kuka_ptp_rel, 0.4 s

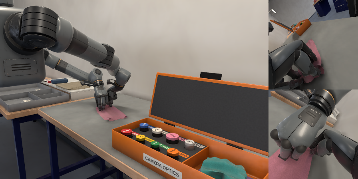R joints 73 3 -77 38 110 -47 -41, 605 151 26, -14 3 -99, 24 97 0, 0, tips 15 39 125, 24 53 126, 6 53 125, -14 43 56. L joints 53 51 -79 65 -47 62 73, 525 136 20, -2 -12 -99, 29 95 -12, 29, tips 16 -3 123, 24 -48 124, 6 -49 123, -13 -40 66. Torso joints 736. Camera -159 -885 397, 67 71 -21, 73 -68 0

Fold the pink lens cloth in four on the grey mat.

R: PTP_REL {A1 0.00, A2 0.20, A3 -0.17, A4 0.43, A5 -0.05, A6 0.15, A7 0.28}
R: GRIP(0.5)
L: PTP_REL {A1 -0.04, A2 0.10, A3 0.02, A4 0.15, A5 -0.02, A6 -0.06, A7 0.01}
L: GRIP(0.0)
L: SET_thumb({thumb_x 0.4, thumb_y -15.4, thumb_z -2.6})
L: SET_index({index_x -1.2, index_y 5.8, index_z -2.4})
L: SET_middle({middle_x 0.0, middle_y 6.6, middle_z -1.9})
L: SET_ring({ring_x 0.0, ring_y -0.1, ring_z -2.6})
